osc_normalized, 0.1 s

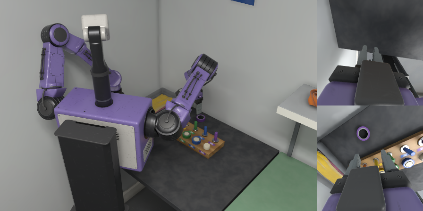R 590 -259 112, 9 -8 -99, -70 -71 0, 63. L 361 100 168, 0 0 -100, -48 -88 0, 20. Base. Camera -874 -492 1159, 79 24 -57, 28 -96 -2

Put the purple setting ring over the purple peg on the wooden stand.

[0.067, -0.038, -0.056, -0.017, -0.010, 0.057, -0.34, 0.000, 0.000, 0.000, 0.000, 0.000, 0.000, 0.57, 0.000, 0.000, 0.000]
